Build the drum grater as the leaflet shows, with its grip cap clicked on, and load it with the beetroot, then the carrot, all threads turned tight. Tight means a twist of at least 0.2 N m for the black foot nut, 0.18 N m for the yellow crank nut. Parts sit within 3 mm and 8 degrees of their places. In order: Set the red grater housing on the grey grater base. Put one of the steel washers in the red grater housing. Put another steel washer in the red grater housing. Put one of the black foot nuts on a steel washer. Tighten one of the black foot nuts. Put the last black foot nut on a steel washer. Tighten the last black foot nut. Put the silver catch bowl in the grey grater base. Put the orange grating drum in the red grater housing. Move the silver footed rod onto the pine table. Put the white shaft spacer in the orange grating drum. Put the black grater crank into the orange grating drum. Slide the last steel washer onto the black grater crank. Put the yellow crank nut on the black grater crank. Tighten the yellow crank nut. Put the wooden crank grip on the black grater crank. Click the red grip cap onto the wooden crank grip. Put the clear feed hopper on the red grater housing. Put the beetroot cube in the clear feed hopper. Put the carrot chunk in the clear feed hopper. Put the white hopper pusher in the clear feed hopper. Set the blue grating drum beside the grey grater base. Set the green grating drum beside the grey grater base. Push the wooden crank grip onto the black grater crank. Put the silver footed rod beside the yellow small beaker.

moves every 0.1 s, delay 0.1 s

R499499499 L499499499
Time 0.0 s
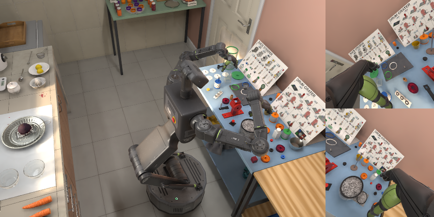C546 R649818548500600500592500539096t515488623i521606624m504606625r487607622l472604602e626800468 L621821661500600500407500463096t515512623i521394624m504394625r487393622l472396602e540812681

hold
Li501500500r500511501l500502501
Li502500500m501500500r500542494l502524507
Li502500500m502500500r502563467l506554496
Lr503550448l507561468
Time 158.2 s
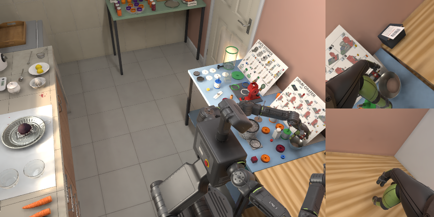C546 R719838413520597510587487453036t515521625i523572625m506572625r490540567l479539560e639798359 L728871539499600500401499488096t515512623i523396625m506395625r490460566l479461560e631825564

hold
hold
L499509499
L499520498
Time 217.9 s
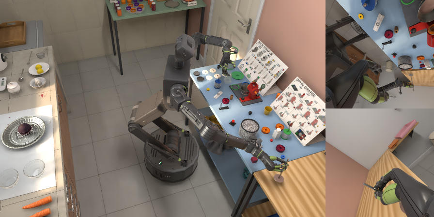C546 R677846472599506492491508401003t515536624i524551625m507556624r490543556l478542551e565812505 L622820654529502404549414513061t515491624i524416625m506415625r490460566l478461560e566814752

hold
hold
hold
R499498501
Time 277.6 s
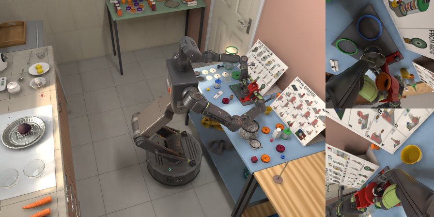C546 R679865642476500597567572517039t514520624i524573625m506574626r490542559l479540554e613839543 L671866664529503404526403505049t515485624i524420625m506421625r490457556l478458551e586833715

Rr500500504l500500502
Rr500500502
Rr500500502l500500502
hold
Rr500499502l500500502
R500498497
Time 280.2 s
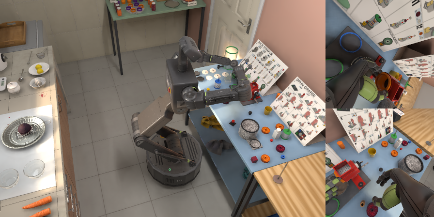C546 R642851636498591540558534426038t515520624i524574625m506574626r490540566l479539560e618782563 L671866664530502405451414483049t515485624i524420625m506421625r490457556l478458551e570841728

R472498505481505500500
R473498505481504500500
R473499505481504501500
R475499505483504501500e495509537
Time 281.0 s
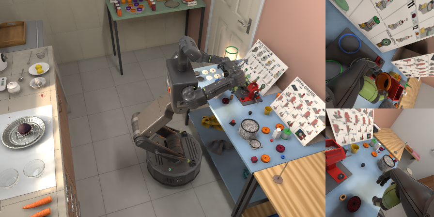C546 R625851638500600499550499413038t515520624i524573625m506574626r490540566l479539560e614782588 L671866664531502405451415482049t515485624i524420625m506421625r490457556l478458551e570841728

hold
hold
hold
L500499498
hold
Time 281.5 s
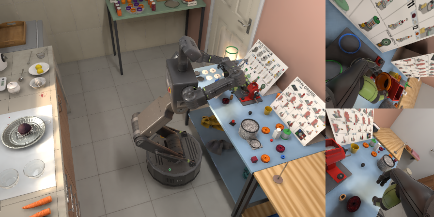C546 R625851638500600500550500413038t515520624i524573625m506574626r490540566l479539560e614782588 L671866664531502405451415482049t515485624i524420625m506421625r490457556l478458551e570841728

hold
hold
Rt500496501i499505501m500496498
Rt500487502i497515502m499482487
Rt500476500i495524500m499471467
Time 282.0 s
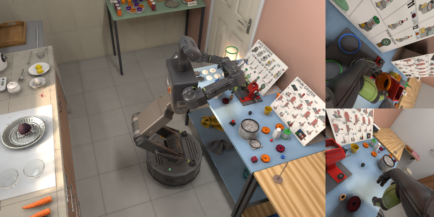C546 R625851638500600500550500413043t515515625i522580627m506567622r490540566l479539560e614782588 L671866664531502405451415482049t515485624i524420625m506421625r490457556l478458551e570841728

Rt500473498i494525497m500477458
Rt500480497i494517496m501489465
Rm501498485
Rm500499494
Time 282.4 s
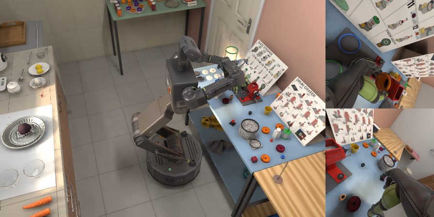C546 R625851638500600500550500413070t515489623i515605624m506543577r490540566l479539560e614782588 L671866664531502405451415482049t515485624i524420625m506421625r490457556l478458551e570841728

Rm500500497
hold
Lt502464490
hold
hold
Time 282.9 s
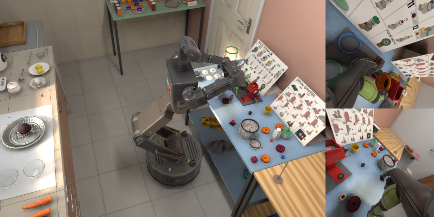C546 R625851638500600500550500413072t515488623i515606623m506543574r490540566l479539560e615782588 L671866664531502405451415482049t514485624i524420625m506421625r490457556l478458551e570841728

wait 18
Lt504464490
Rt500504501i500492502 Lt503471493i498516497m500514496
Rt500512501i500481497 Lt501489499i499506500m500505499
Rt500513501 Lt500501500i500499500m500499500
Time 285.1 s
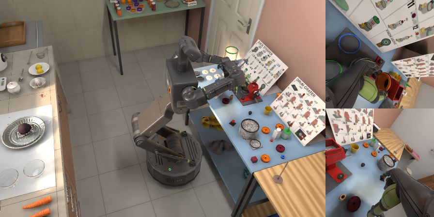C546 R625851638500600500550500413067t515490624i515601625m506543574r490540566l479539560e614782587 L671866664531502405451415482050t514486624i524420625m506421625r490457556l478458551e570841728

Rt500512499i500486488 Lt500503500i500497500m500497500
Rt500510493i501488486 Lt500504500i500495500m500495500
Rt501512485i502489488 Lt500511499i500489500m500489500r500500503l500500502
Rt501511484i502490494 Lt501508500i500493500m500488500r500502506l501502505
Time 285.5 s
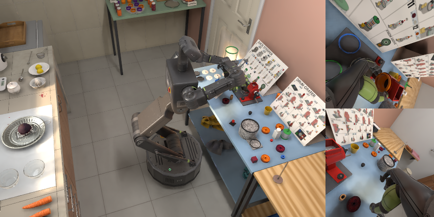C546 R625851638500600500550500413038t515507621i516578611m506543574r490540566l479539560e614782587 L671866664531502405451415482058t514490624i524416625m506417625r490457556l478458551e570841728

Rt501511489i501494499 Lt501504500i500498500m500495500r500504505l501504505
Rt501511495i500496500 Lm500501500r500502505l501502505
Rt499503499i500497499m500500499r500500499l500500499 Lt500498500m500503500r500499503l500500503
Rt500499500i500499500m500501500r499500500l500500499 Lr500499503l500500503
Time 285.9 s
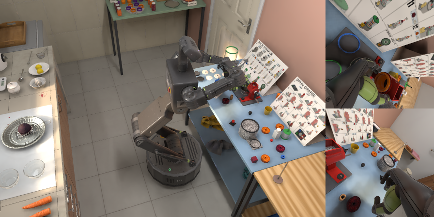C546 R625851638500600500550500413020t517521607i517570607m506543574r490540566l479539560e614782588 L671866664531502405451415482070t515496624i524411626m506410625r490460563l479461557e570841728

Rt500501500l500501500 Lr500500502
Rt501503500l500500501
Lr500501501
Rt500506498i501494498m500499498r501500499l500500499
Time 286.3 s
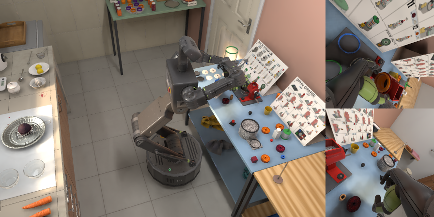C546 R625851638500600500550500413019t517523607i517569608m506544574r489540566l478539560e614782588 L671866664531502405451415482068t515495624i524411626m506412625r490459565l478461559e570841728

Rt500502500i500499500m500499500r501500500l501500500
Ri500501501
Rm500500501
hold
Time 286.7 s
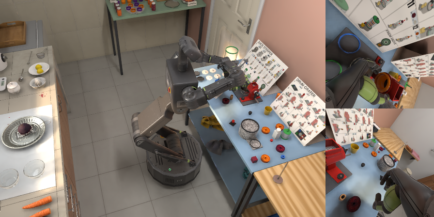C546 R625851638500600500550500413015t517525607i517568608m506543574r490540566l479539560e614782588 L671866664531502405451415482068t515495624i524411626m506412625r490460566l478461559e570841728

hold
L499498501
L495493511
L491486523
L492470519
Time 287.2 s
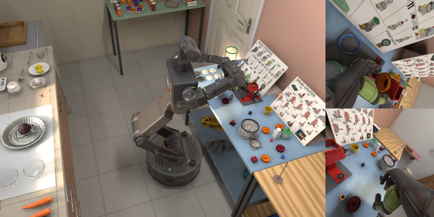C546 R625851638500600500550500413016t517525607i517569608m506543574r490540566l479539560e614782588 L670864667531502405451415482068t515495624i524411626m506412625r490460566l478461559e567840730

L496454507
L499445498
L500445497e507474506
L499445498
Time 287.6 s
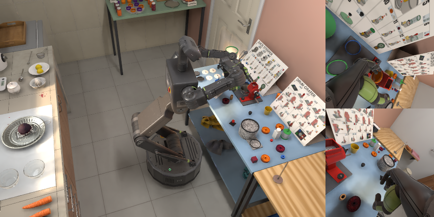C546 R625851638500600500550500413016t517525607i517569608m506543574r490540566l479539560e614782587 L668845671531502405451415482068t515495624i524411626m506412625r490460566l478461559e568831734

L498448499
L499465499
L499487499
hold
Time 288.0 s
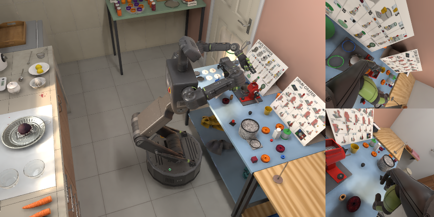C546 R625851638500600500550500413016t517525607i517569608m506543574r490540566l479539560e614782587 L668828671531503405451415482068t515495624i524411626m506412625r490460566l478461559e570824735

hold
hold
hold
R499500498
hold
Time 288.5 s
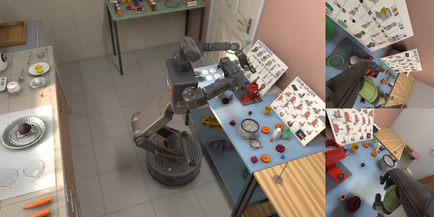C546 R625851638500600500550500413016t517525607i517569608m506543574r490540566l479539560e614782587 L668828671531502405451415482068t515495624i524411626m506412625r490460566l478461559e570824735

hold
hold
B500500503
B499499515
L499498499 B499498532
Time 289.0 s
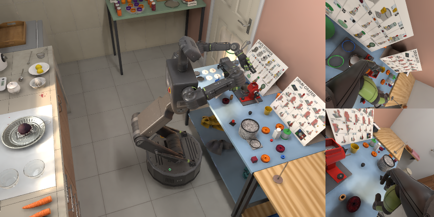C546 R625851638500600500550500414016t517525607i517569608m506543574r490540566l479539560e615782589 L668828672531502405451415482068t515495624i524411626m506412625r490460566l478461559e568825735

B498498549
B498497560
B498497566
B498497565
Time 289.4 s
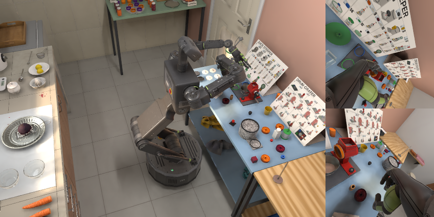C546 R620851652500600500563500422016t517525607i517569608m506543574r490540566l479539560e618782603 L657828692545502411454415474068t515495624i524411626m506412625r490460566l478461559e547824740

B498497559
B498497549
B498498534
R500499498 B499499516
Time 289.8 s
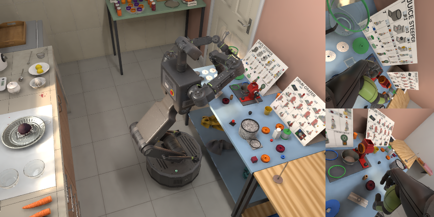C546 R612851666500600500575500434016t517525607i517569608m506543574r490540566l479539560e618782616 L642828712560502420459415467068t515495624i524411626m506412625r490460566l478461559e527824741

hold
hold
hold
hold
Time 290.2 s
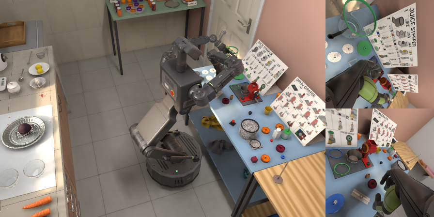C546 R611851667500600500576500435016t517525607i517569608m506543574r490540566l479539560e618782616 L641828713561502421459415467068t515495624i524411626m506412625r490460566l478461559e527824741

hold
R499500499 L499500498
R500506499e500507501 L500505498e501507500
R500514498e500516500 L500514499e501515500
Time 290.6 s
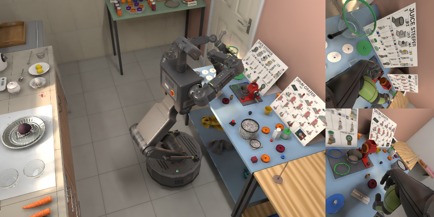C546 R611852667500600500576500435016t517525607i517569608m506543574r490540566l479539560e618783616 L641829713561502421459415467068t515495624i524411626m506412625r490460566l478461559e527825741

R500521498e500523500 L500521499e501522500
R500525499e500525501 L499524499e500525499
R500524499e500524502 L499524498e500524499
R499521499e500522501 L500521498e501521499
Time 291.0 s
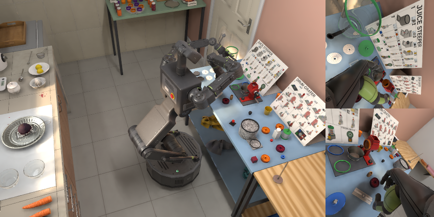C546 R611862667500600500576500435016t517525607i517569608m506543574r490540566l479539560e618793617 L641839713561502421460415467068t515495624i524411626m506412625r490460566l478461559e527835740

R499519498e500520501 L500518499e501520500
R500518498e499519500 L500517499e501519500
R500513499e499518499 L499514498e501518500
R500506499 L499506499e501512500
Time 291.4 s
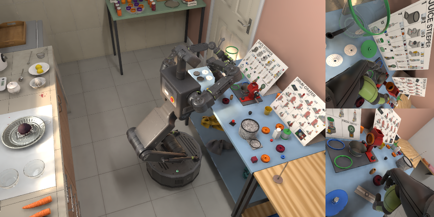C546 R611870667500600500576500435016t517525607i517569608m506543574r490540566l479539560e618801616 L641847713561502420459415467068t515495624i524411626m506412625r490460566l478461559e527844740

Le501503500
hold
hold
hold
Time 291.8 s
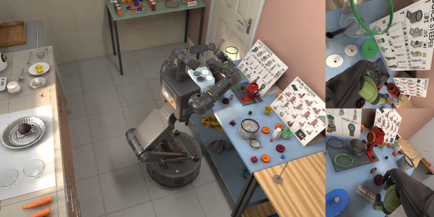C546 R611871667500600500576500435016t517525607i517569608m506543574r490540566l479539560e618802616 L641848713561502420459415467068t515495624i524411626m506412625r490460566l478461559e527844741

R499511499e504513502
R499523498e507526504
R499529498e508531503
R499526498e507530502 L500499498
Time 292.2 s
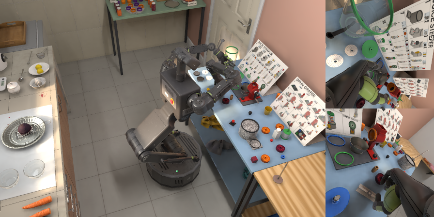C546 R611878667500600500576500435016t517525607i517569608m506543574r490540566l479539560e621811617 L641848713561502421459415467068t515495624i524411626m506412625r490460566l478461559e527844741

R499516498e504519501
Re501507501
hold
hold
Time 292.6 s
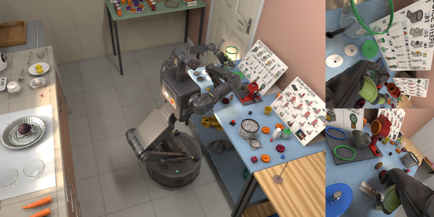C546 R611883667500600500576500435016t517525607i517569608m506543574r490540566l479539560e622815617 L641848713561502421459415467068t515495624i524411626m506412625r490460566l478461559e527844741

R500511499e501514502
R500521500e503526501
R500520499e503525500
R500512499e502516499
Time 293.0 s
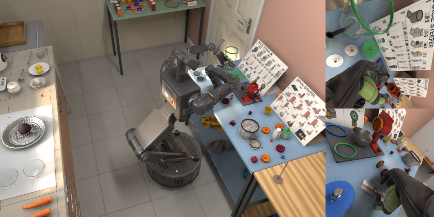C546 R611889667500600500576500435016t517525607i517569608m506543574r490540566l479539560e623823618 L641848713561502421459415467068t515495624i524411626m506412625r490460566l478461559e527844741

Re500508501
R499501499
hold
hold
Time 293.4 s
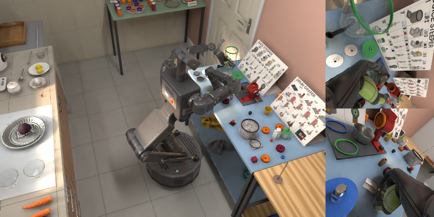C546 R611892667500600500576500435016t517525607i517569608m506543574r490540566l479539560e623825618 L641848713561502421459415467068t515495624i524411626m506412625r490460566l478461559e527844741

Rt501505500i501495500
hold
Ri500494500
Ri500495500
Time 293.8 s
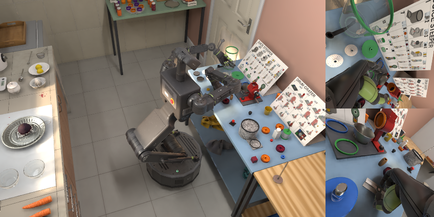C546 R611892667500600500576500435010t518529607i518565608m506543574r490540566l479539560e623825618 L641848713561502421459415467068t515495624i524411626m506412625r490460566l478461559e527844741

Rt500501500i500495500
Rt500502500i501494500
Rt500503500i501494500
Rt500501499i500498499
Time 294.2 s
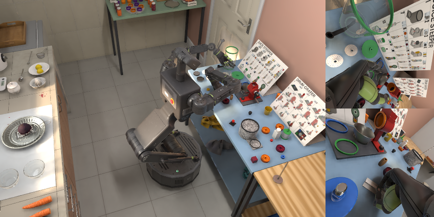C546 R611892667500600500576500435006t518530607i518560609m506543574r490540566l479539560e623825618 L641848713561502421459415467068t515495624i524411626m506412625r490460566l478461559e527844741

Rt500504497i500497497m500500498r500500498l500500498
Rm500500497r500500497l500500497
Rt500505498i501494497m500500497
Rm500500497r500500497l501500497
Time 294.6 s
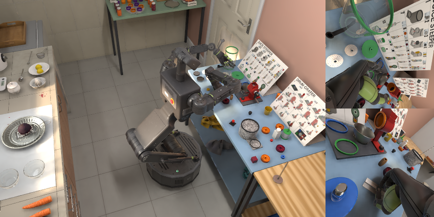C546 R611892667500600500576500435005t518531607i518561609m506543572r491540564l479539557e623825618 L641848713561502421459415467068t515495624i524411626m506412625r490460566l478461559e527844741

Rm500500497r500500497
Rm500500497l500500498
Rm500500497r500500497l500500498
R500498499 L502499496t500501500i500499500m500499500
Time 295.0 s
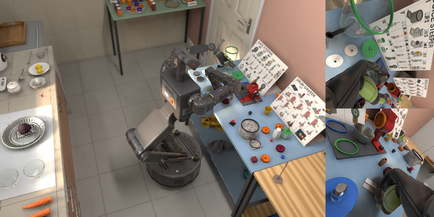C546 R611892667500600500576500435005t518531607i518560609m506543568r491540561l479539555e623825618 L641848713561502421459415467068t515495624i524411626m506412625r490460566l478461559e527844741

R500495499m500500497r499501498l500501498e500502500 L513499480499503502500
R500489498e502501497 L525498463499507503500
R503478496503500501500e503483494 L530499454498509504500
R506467495506500502500m500501499r500501499l500501499e505463486 L531497454498508504500
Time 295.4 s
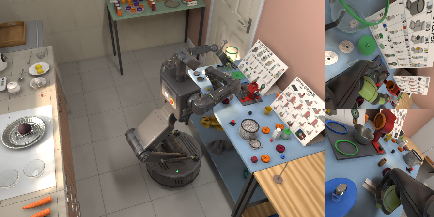C546 R611889667500600500576500435005t518531607i518560609m506543565r490540558l479540553e624823616 L648848703555503417460413471070t515495624i524411626m506411625r490460566l478461559e539844736

R509462493511499503500e508456475 L530500454498508504500
R514462490516499504500e513462461 L529500456499508503500
R518466487518500505500 L528509458499509504500
R521472485518500506500 L526521462498509505500
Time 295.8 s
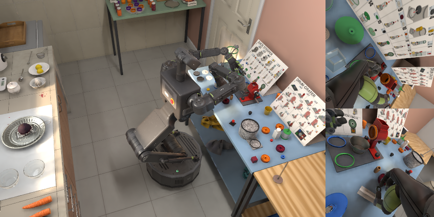C546 R616873665495598519576516437006t518531607i518560609m506544564r490541558l478541552e629807601 L661849684544503410461410478070t515496624i524411626m506411625r490460566l478461559e557842724

R525480483517499505500 L520535471498509504500
R528486480517499505500 L513541481498507503500
R530493477518500505500 L505528491499504502500
R532498475518500505500e508525435 L501509497
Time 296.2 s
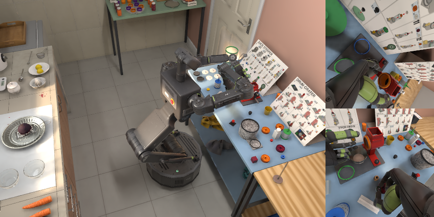C546 R627865658486589543574538445006t518531607i518560609m506544564r490541558l478541552e636809575 L668864673532502405465407486070t515496624i524410626m506411625r490460566l478461559e567846712

R533500475518500505500
R534501475518500505500
R534502475517500505500 Lm501499501
R533502475517500505500
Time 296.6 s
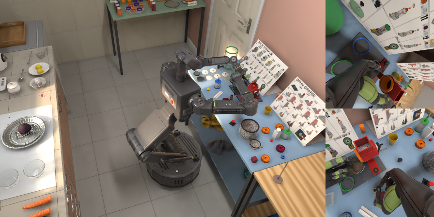C546 R642865648479573565570557458006t518531607i518560609m506544564r490541558l478541552e635820549 L669865673532503405465407486070t515496624i524410626m506411625r490460566l478461559e567846712

R533501476518500505500
R533501476518499505500
R534501476518499505500
R534502476518500504500
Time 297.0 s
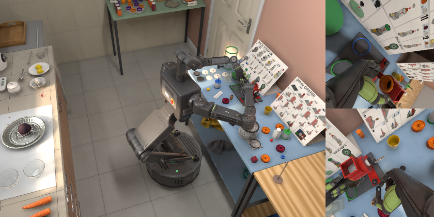C546 R657865639473552581565572476006t518531607i518560609m506544564r490541558l478541552e628828531 L669865672532503405465407485070t515496624i524410626m507410626r490460566l478461559e567846712

R533502476517500504500 Lm499501499
R532502477517500505500
R530501485518500505500
R527501495518500504500 Lm500499500
